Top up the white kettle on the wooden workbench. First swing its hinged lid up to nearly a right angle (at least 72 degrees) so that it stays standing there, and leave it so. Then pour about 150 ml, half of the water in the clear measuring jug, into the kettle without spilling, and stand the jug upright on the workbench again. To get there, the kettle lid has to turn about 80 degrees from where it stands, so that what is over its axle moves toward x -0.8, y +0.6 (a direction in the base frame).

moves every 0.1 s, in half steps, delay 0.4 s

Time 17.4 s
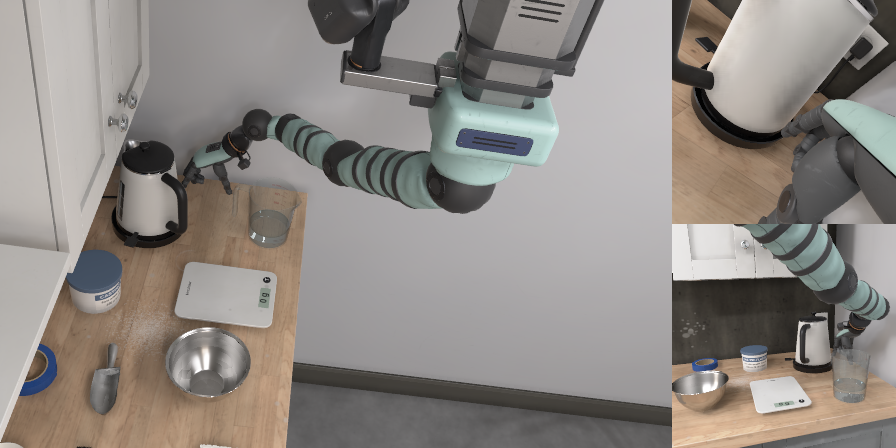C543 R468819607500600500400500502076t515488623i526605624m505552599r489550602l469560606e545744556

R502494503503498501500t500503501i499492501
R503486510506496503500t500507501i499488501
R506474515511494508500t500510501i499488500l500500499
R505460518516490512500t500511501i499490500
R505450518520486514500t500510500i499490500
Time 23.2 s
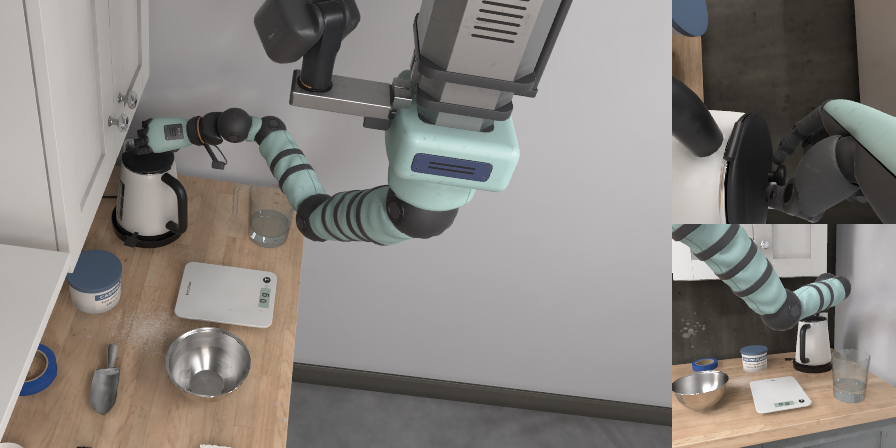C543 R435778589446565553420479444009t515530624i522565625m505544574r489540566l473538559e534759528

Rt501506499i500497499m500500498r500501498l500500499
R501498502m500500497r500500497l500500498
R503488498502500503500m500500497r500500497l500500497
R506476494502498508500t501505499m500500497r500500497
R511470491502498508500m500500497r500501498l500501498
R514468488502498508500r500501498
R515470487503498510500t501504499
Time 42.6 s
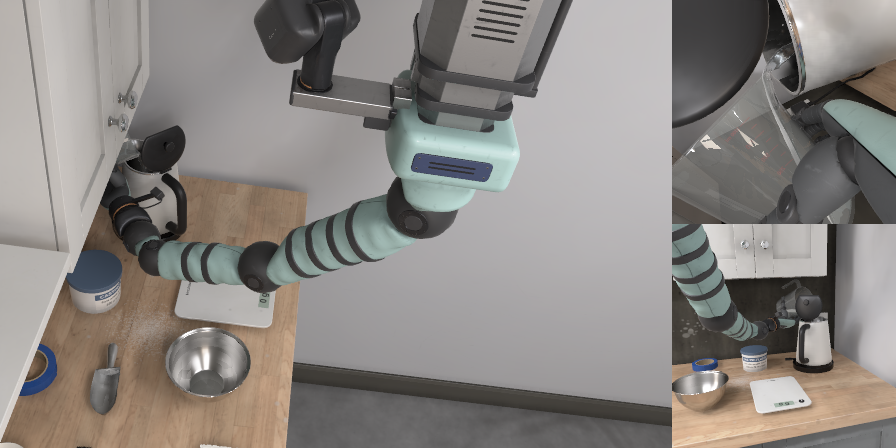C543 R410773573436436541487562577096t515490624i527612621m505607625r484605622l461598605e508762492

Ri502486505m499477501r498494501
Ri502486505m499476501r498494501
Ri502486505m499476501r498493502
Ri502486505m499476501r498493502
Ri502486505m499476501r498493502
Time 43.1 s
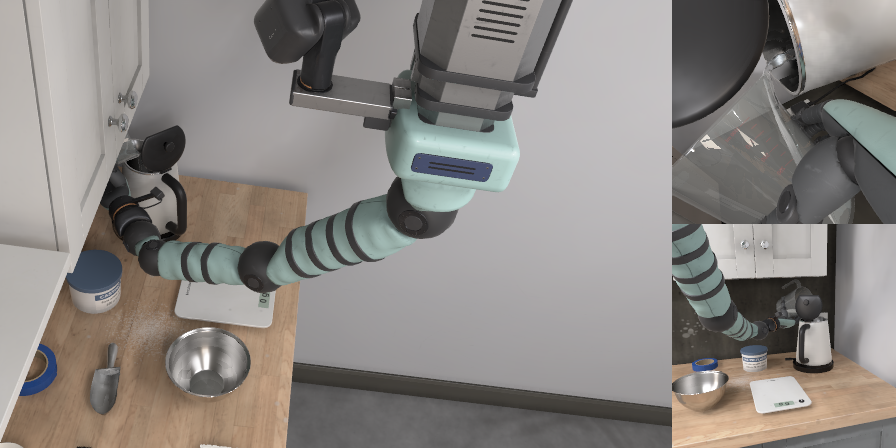C543 R410773573436436541487562577096t515490624i527612621m505607625r484605622l461598605e508762492

Ri502486505m499476501r497494501
Ri502486505m499476501r497494501
R500500500501500497500i502486505m499476501r497494501
R499502498503500494500i502486505m499476501r497494502
R500504496506502490500i502486505m499476501r497493502
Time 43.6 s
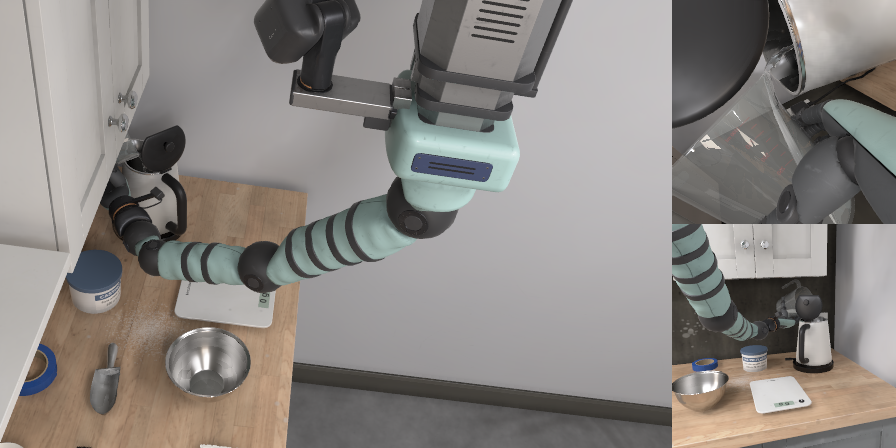C543 R410773573436436541487562577096t515490624i527612621m505607625r484605622l461598605e508762492

R497504495508502486500t502541503i502486505m499476501r497493502
R496508493509500483500i502486505m499476501r497494501
R494510494510500481500i502486505m499476501r497494501
R494512494510500481500i502486504m499476501r497494501
R492512493510500481500i502486504m499476501r497494501
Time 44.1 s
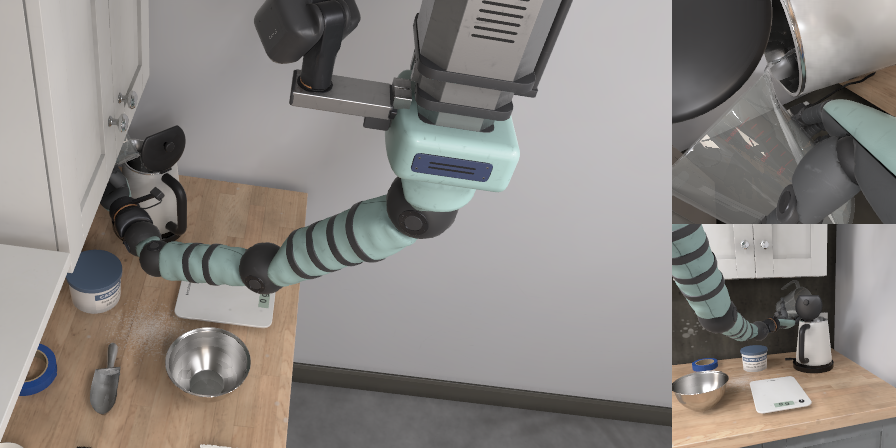C543 R410773572433438540491561579096t515490624i527612621m505607625r484605623l461598605e509763492

R490514494511498478500i502487504m499476501r497493502
R491512480512498477500i502488504m499475501r497493502
R497510458512502477500i502488504m499475501r497493502
R507512434513504474500i502488504m499475501r497493501
R524514424514506472500i502488504m499475501r497493501
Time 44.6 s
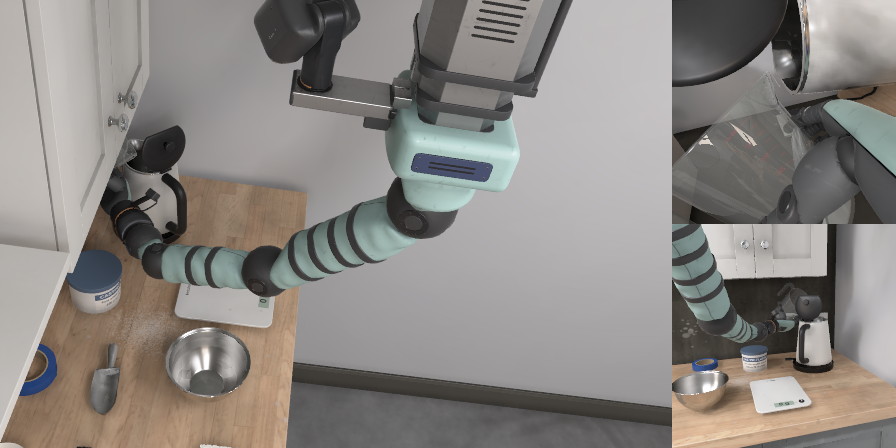C543 R408777570422448535501554584096t515490624i526610621m505607625r484605622l461598605e510764491

R545518424514510472500i502487504m499475501r497493501
R559516430514510472500i502488504m499475501r497493502
R572516441514510472500i502488504m499475501r497492502
R585516452512512473500i502488504m499475501r497492502
R591514462511512475500i502488504m499475501r497493502
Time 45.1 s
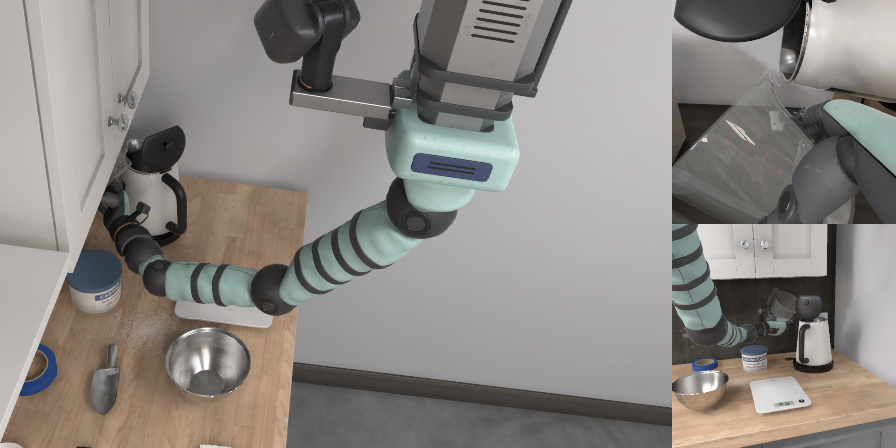C543 R409782557412465532516542590096t515490624i526610621m505607625r484605622l461598605e517770483

R594514472510512476500i502488504m499475501r497493502
R596514483509512479500t502541503i502488504m499475501r497493502
R595512490506514483500i502488504m499475501r497493501
R598514500506514485500i502488504m499475501r497493501
R598514507505514488500i502488504m499475501r497493501
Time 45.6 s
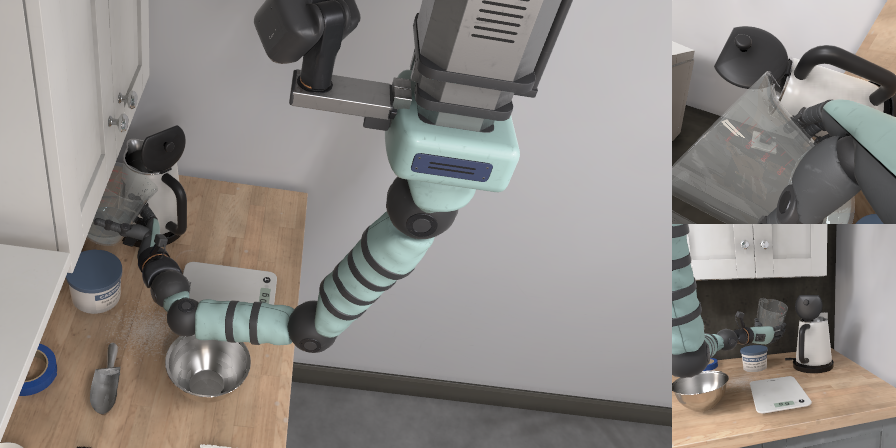C543 R430787541409486538534524591096t515490624i526610621m505607625r484605622l461598605e537781473

R597516517503514489500i502488504m499475501r497493502
R592516524501514490500i502488504m499475501r497492502
R592516533502516492500i502488504m499475501r497492502
R591516538502518492500i502488504m499475501r497493502
R584518542501518493500i502488504m499475501r497493502
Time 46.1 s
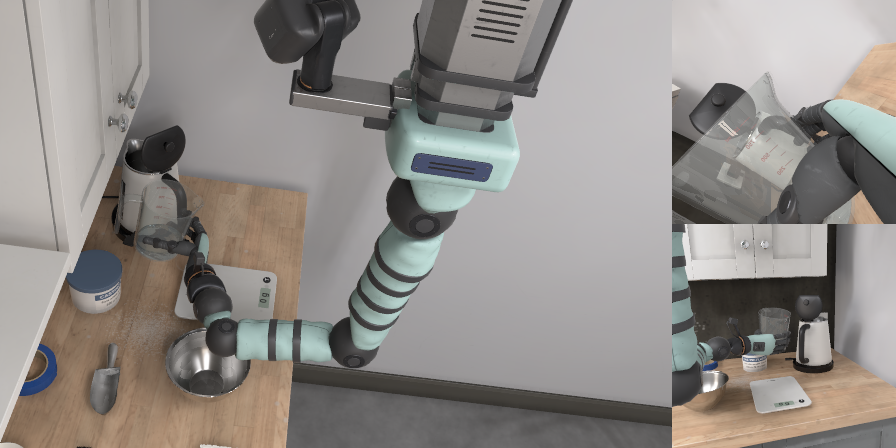C543 R457792539413500549549512586096t515490624i526610621m505607625r484605622l461598605e557785471

R580522549501520493500i502488504m499475501r497493502
R576522558501520493500i502488504m499475501r497492501
R569524565502520495500i502488504m499475501r497492501
R560526570500522496500i502488504m499475501r497493501
R551528574499524494500i502488504m499475501r497493502
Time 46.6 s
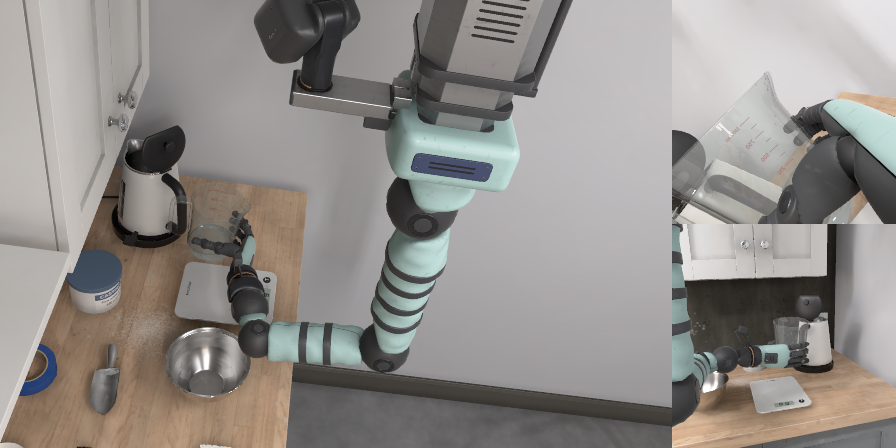C543 R483797549422507562562506578096t515490624i526610621m505607625r484605623l461598605e572785470

R544532578499524494500i502488504m499475501r497492502
R540534579497524495500i502488504m499475501r497492502
R532534574497520495500i502488504m499475501r497493502
R525534564498518497500t503541503i502488504m499475501r496493502
R516536544496514497500i502488504m499475501r496493502
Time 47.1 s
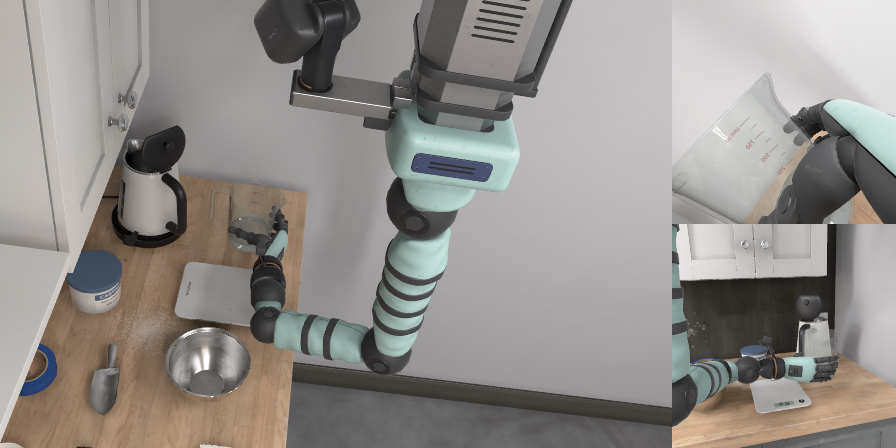C543 R502805568436511576577502564096t515490624i526610621m505607625r484605622l461598605e570785469

R504536523i502488504m499475501r496492501
R501532506i502488504m499475501r496492501
R501526502i502488504m499475501r496493501
R500516500i502488504m499475501r496493502
Ri502488504m499475501r496492502
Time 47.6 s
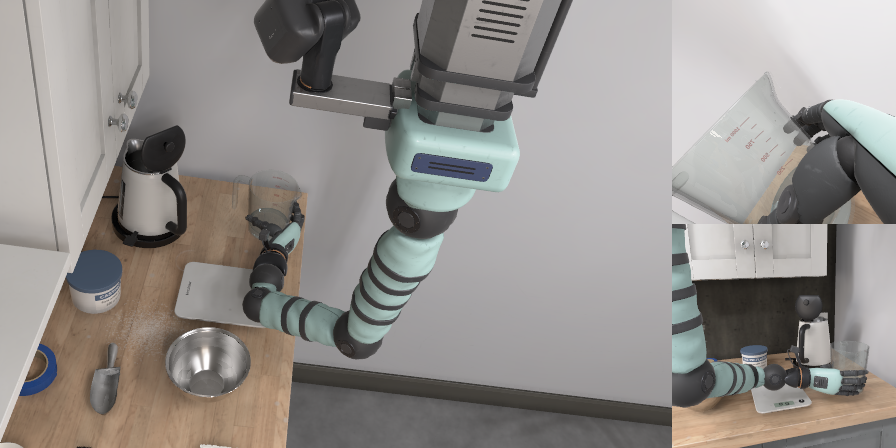C543 R511815586451515586587500549096t515490624i526610621m505607625r484605623l461598605e557785477

Ri502488504m499475501r496492502
Ri502488504m499475501r496493502
Rt502539503i502488504m499480501r498493502
Rt501518503i501494502m499489501r498497501
Rt500499500i500500501m500499500r500500499
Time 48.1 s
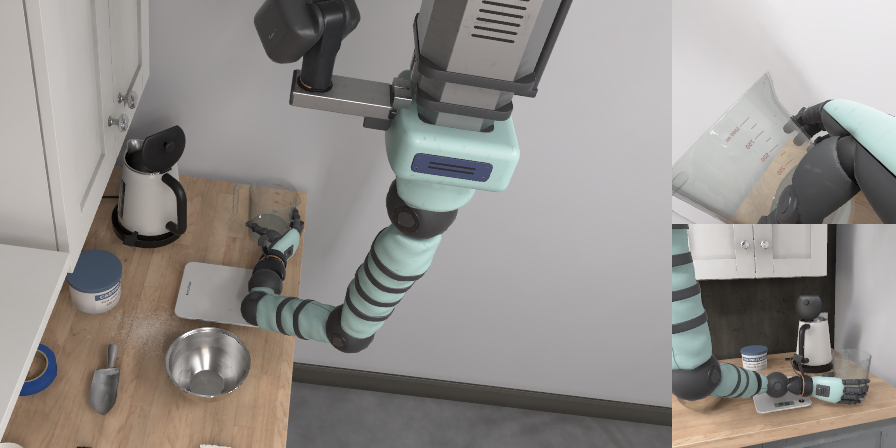C543 R511821587452516586587500549096t515490624i526610621m505607626r484605622l461598605e554784479

Ri500501500m500501500r500501499l500501500
Ri500501499m500501499l500501499
Rt501502501i500500499m500502499r500502499l500502499
Rt501501501i500501499m500502499r500502499l499503498
Rt501497499i501506496m500505497r499505497l498510494
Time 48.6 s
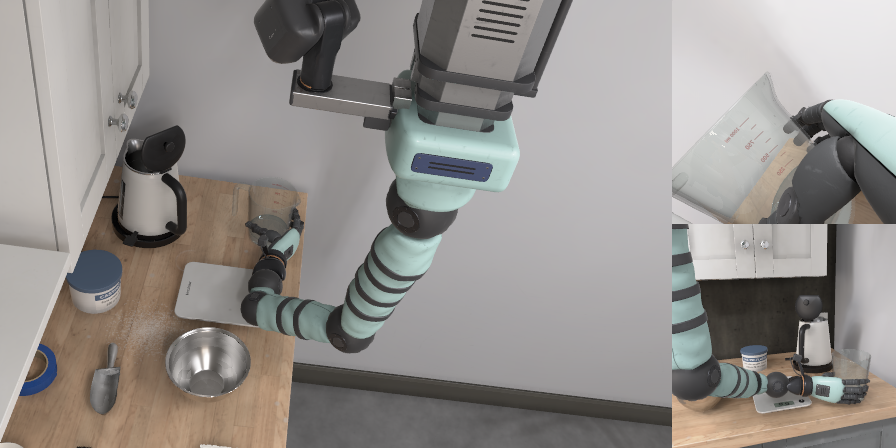C543 R511821587452516586587500549096t515488623i527611621m505607625r484605622l461598605e554784479

Rt501489494i501511492m500508494r499509495l497512492
Rt500486493i501512491m500510493r499509495l497512492
Ri501509493r499509494l497513490
Ri500503497m500504497r499506496
Ri500501499m500503498r499505497l499505495
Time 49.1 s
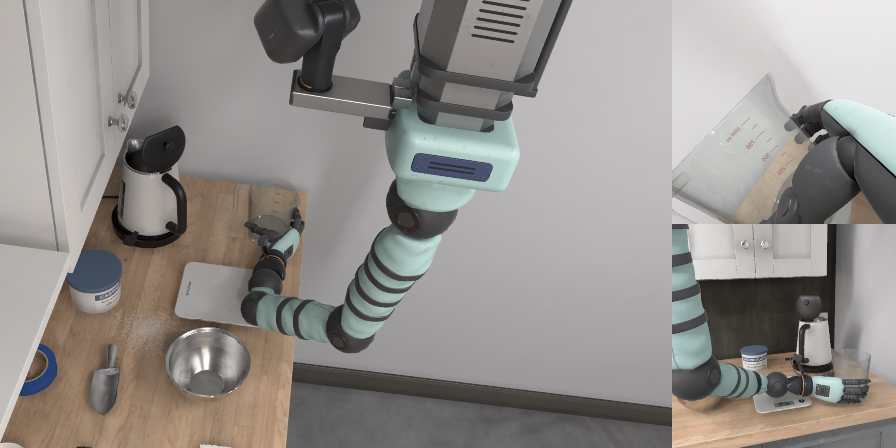C543 R511821587452516586587500549096t515486622i527614619m505610624r484608620l461599605e554784479

R502498495t500494495i500504497m500505496r499506495l499504496
R507496484t500491491i501507494m500508493r499508493l499506493
R517492472t500488490m500509492r499508493
R522486462r499506495
R526484453
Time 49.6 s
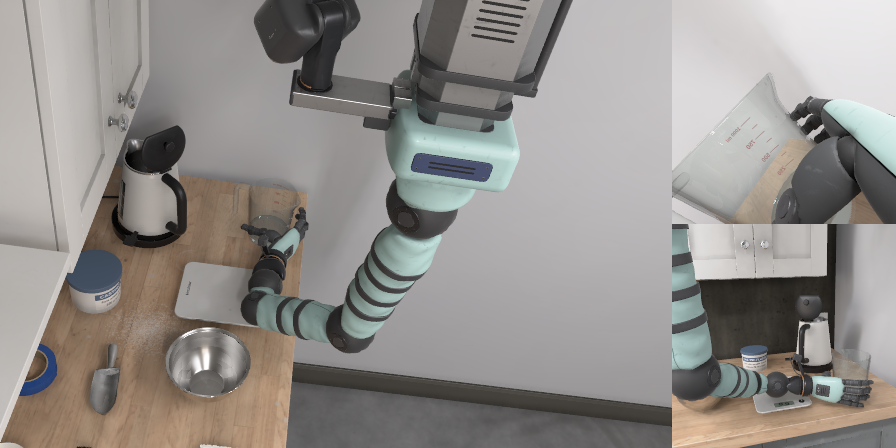C543 R511821587452516586587500549096t515474617i528626610m505621616r482620613l457615594e554784479

R531480446l499503496
R531480446i500499501
R528482452i500498502
R521486463i500498502l499503496
R517490472
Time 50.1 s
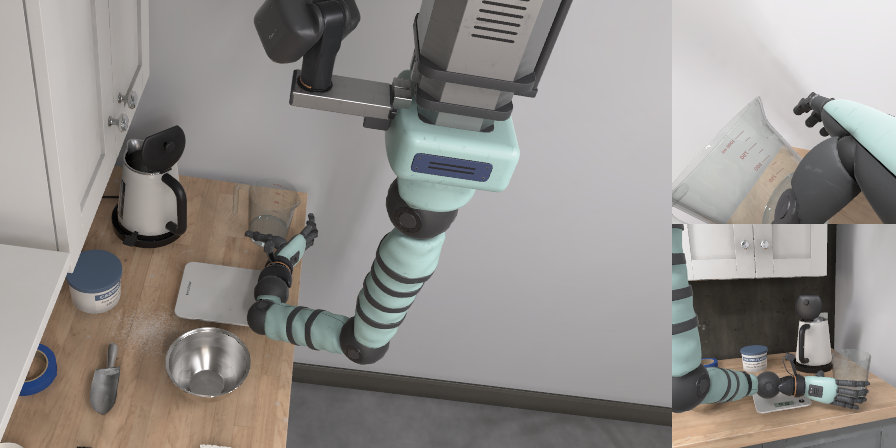C543 R516818579452516586587500549096t515465611i529632604m505631607r481630604l457618590e563785473

R509494483i500499501
R503498494l499503496
hold
hold
Rl499503496
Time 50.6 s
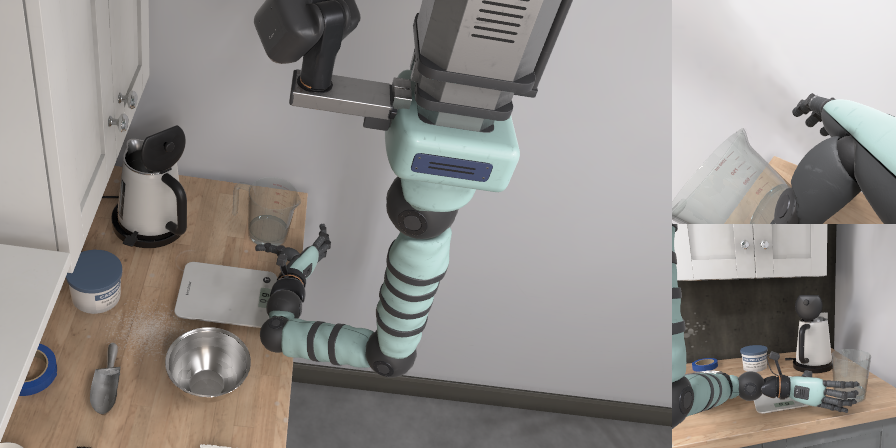C543 R523814566452516586587500549096t515463607i529631606m505631607r481631604l456619589e574785468

hold
hold
hold
Rl499503497
hold
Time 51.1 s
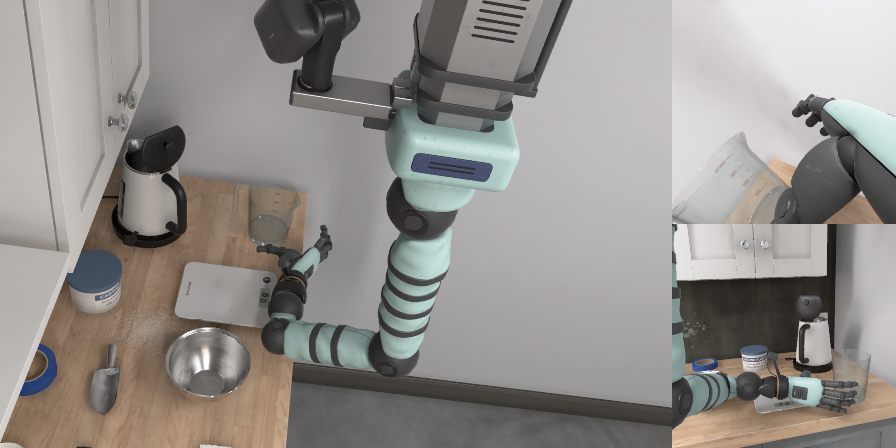C543 R523813566452516586587500549096t515463607i529630607m505631607r481631604l456620588e575785468

hold
hold
hold
hold
hold
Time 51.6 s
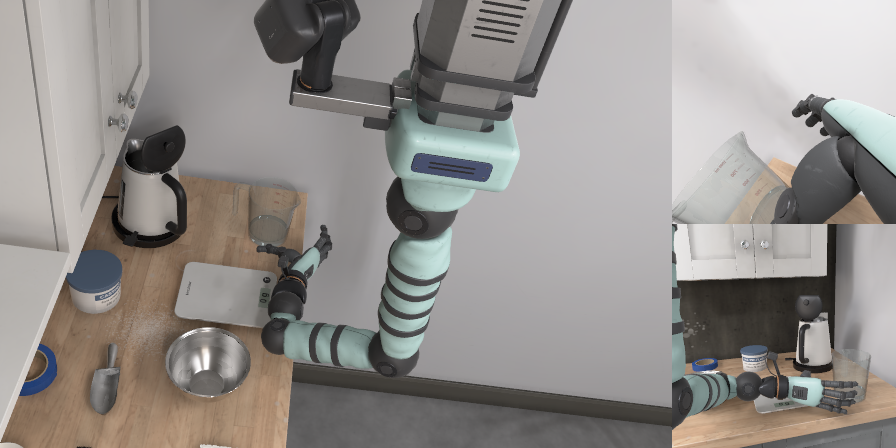C543 R523813566452516586587500549096t515463607i529630607m505631607r481631604l456623585e575785468

hold
hold
hold
hold
hold
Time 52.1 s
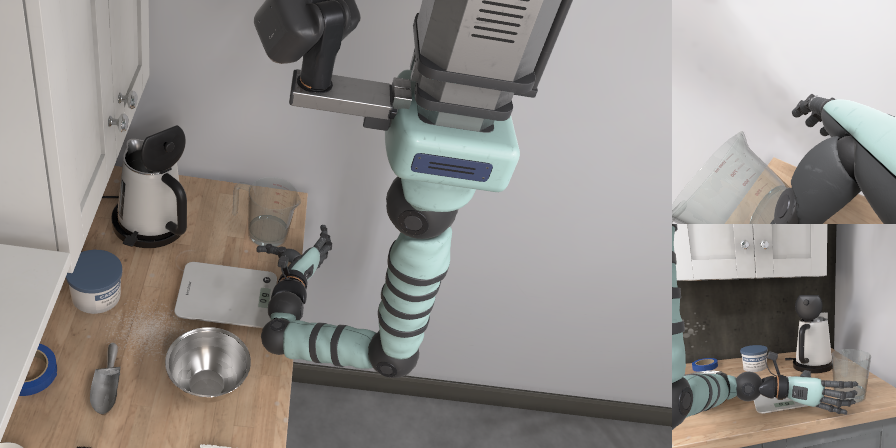C543 R523813566452516586587500549096t515463607i529630607m505631607r481631604l455623584e575785468

done
